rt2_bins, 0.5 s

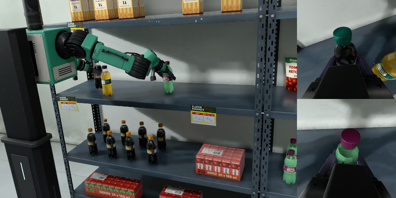R 628 -360 948, 75 -14 -65, -19 -98 0, 56. L 597 83 966, 78 -33 -53, -39 -92 0, 56. Camera -878 -943 1348, 86 41 -31, 41 -91 -8

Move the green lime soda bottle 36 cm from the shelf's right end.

0 128 128 139 128 128 128 88 128 128 128 128 128 128 92
